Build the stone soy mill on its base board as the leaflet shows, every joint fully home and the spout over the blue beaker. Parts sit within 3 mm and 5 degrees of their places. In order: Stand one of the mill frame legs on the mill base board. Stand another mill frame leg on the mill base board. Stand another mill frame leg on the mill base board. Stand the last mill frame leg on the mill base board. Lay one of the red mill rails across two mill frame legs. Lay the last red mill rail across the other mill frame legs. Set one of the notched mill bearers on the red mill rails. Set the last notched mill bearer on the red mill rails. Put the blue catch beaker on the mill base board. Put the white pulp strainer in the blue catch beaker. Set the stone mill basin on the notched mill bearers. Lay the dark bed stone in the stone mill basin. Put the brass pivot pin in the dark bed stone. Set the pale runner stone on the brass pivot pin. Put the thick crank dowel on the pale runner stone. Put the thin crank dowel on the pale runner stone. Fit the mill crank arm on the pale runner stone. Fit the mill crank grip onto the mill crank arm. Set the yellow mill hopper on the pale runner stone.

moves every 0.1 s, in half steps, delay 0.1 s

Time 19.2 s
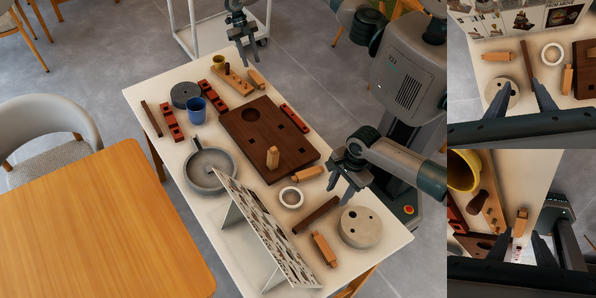C554 R523801579527582450588500547048e584729642 L583777393495600498450499586050e653699342

R504506499500504500500 L524500452505500490500
hold
R502498499
hold
hold
hold
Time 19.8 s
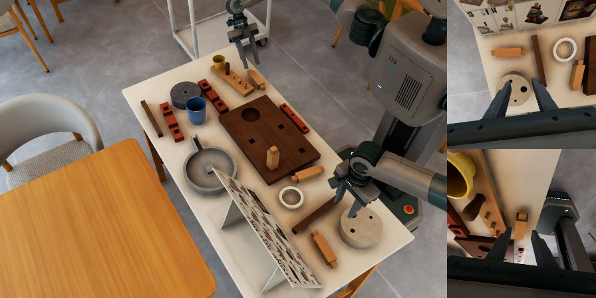C554 R524803579526582449589500546048e584730643 L585777387500600500450500586050e657701341

hold
R507516484
R513534472
R519554461
R520560458
R520554462
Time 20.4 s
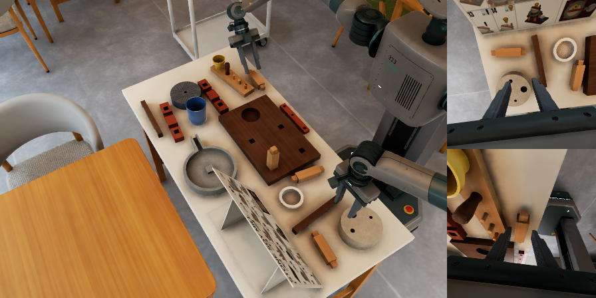C554 R525810574526582449589500546048e582730642 L585777387500600500450500586050e657701341

R517544472
R513526482
R507512491
hold
hold
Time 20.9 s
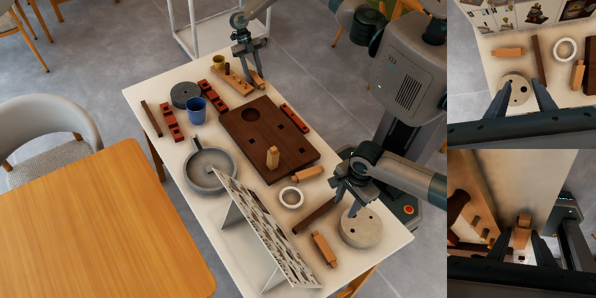C554 R527816570526582449589500546048e580730641 L585777387500600500450500586050e657701341

hold
R502498499500502500460
R502498499500502500460
R502498499500500500463
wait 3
R502474499504504499500
